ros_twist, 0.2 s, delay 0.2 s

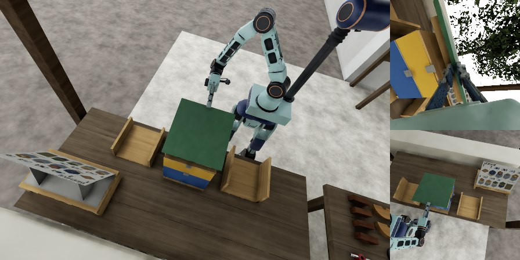R 245 -344 426, 97 10 -22, 22 0 98, 12. Base. Camera 965 -338 1228, -55 -3 -83, -28 95 15

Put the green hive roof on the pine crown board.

twist: {linear: {x: 0.044, y: -0.001, z: -0.084}, angular: {x: 0.01, y: -0.26, z: 0.00}}
gripper: {position: 0.000}
cmd_vel: {linear: {x: 0.000, y: 0.000}, angular: {z: 0.00}}
